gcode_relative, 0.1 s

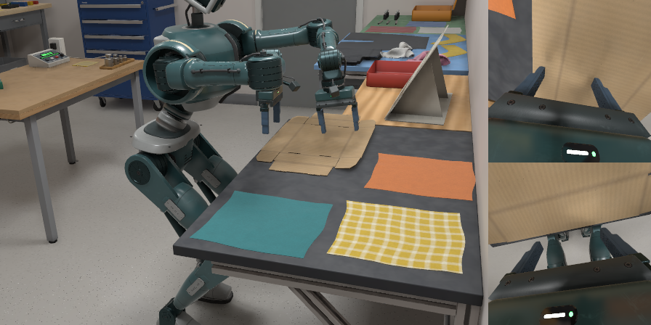R 268 -4 821, 0 0 -100, 3 -100 0, 110. L 487 2 826, 17 0 -99, -99 -2 -17, 90. Base. Camera 809 -1572 1358, -35 86 -37, 93 36 -4

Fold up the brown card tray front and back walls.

T1 G91 G1 X2.0 Y0.7 Z2.0
T2 G91 G1 X-0.7 Y0.3 Z1.0 A0.0 B0.0 C0.0 S89.7
